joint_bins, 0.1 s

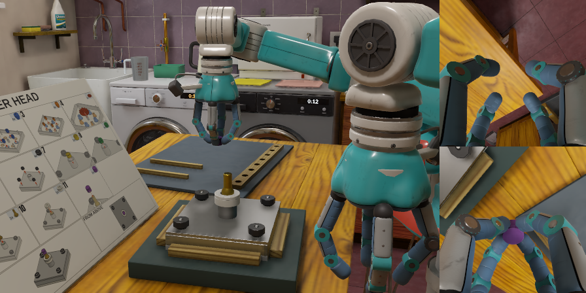R joints 96 62 -67 110 -74 97 6, 428 -199 151, 1 -1 -100, -43 -90 0, 14, tips 0 -13 121, 13 0 121, 0 14 121, -14 0 122. L joints 95 85 -71 123 -70 92 -145, 380 302 144, 1 0 -100, -91 41 -1, 38, tips 0 26 123, 26 0 123, 0 -26 123, -26 0 123. Torso joints 332. Base. Camera 606 666 383, -20 -94 -27, -98 21 -1

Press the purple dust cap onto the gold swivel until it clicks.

133 115 127 119 128 129 134 0 128 128 128 128 128 128 128 128 128 128 128 128 128 128 128 128 128 128 128 79 128 128 128 128 128 128 128 128 128 128 128 128 128 128 128 128
